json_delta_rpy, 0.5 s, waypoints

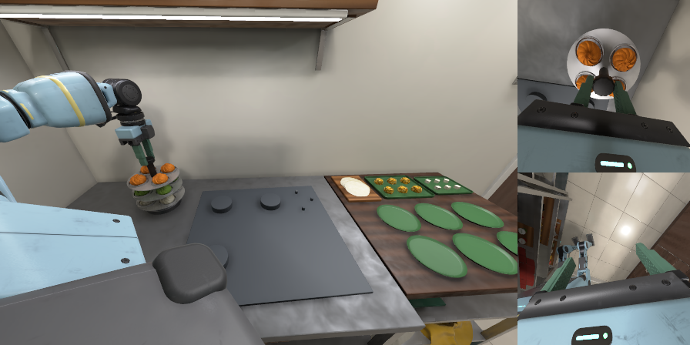R 314 -386 1153, 0 0 -100, 0 -100 0, 110. L 241 718 1043, 0 0 -100, 64 77 0, 36. Base. Head 49 32. Camera 181 68 1313, 56 64 -52, 75 -66 0

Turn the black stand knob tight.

{"right": {"position": {"x": -0.2, "y": -0.2, "z": 0.0}}, "left": {"position": {"x": 1.2, "y": -0.7, "z": -1.1}, "rotation": {"roll": -0.4, "pitch": 0.0, "yaw": -62.4}, "grip": 0.24}, "base": {"forward": -0.2, "left": 0.1, "turn_left": 0.0}}
